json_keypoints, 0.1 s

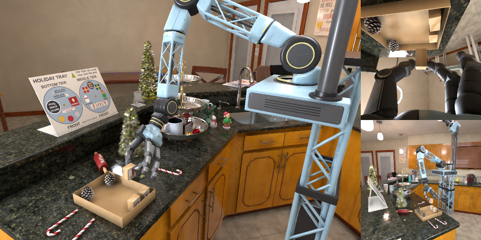R 533 436 169, 6 71 -71, -99 10 2, 25, tips 0 -24 175, 30 94 176, 0 24 178, -30 95 177. Base. Camera -94 1044 681, 52 -78 -35, -83 -56 1
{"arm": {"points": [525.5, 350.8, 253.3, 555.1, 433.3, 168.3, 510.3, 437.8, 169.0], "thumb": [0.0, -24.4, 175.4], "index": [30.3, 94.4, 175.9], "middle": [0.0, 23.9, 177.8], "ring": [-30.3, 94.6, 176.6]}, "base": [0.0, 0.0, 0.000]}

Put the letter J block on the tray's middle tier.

{"arm": {"points": [507.5, 289.2, 281.9, 529.7, 373.8, 198.4, 499.7, 376.8, 198.9], "thumb": [0.0, -16.2, 173.6], "index": [30.3, 94.7, 175.7], "middle": [0.0, 10.8, 173.7], "ring": [-30.3, 94.3, 176.7]}}
